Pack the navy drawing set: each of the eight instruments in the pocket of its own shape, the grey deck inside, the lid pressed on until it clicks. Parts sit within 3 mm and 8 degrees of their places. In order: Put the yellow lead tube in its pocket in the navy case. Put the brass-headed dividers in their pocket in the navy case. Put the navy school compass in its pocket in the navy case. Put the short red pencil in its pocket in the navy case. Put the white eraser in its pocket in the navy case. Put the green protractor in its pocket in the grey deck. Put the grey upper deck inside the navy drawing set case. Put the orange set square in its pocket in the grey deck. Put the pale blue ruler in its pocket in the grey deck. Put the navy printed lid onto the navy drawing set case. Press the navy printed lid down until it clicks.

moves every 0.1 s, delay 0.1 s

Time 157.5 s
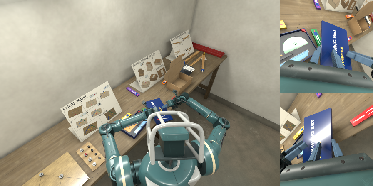C541 R551747484446579529579537548035e636721421 L525746477513567573593465514035e449718406

B499501497
B497502495
B495502494
B494503492
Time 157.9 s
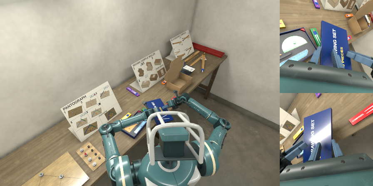C541 R552748483446579529580537548035e636721419 L526746476514567573593465514035e450718406

B493504491
B492504490
B491504489
B491504487
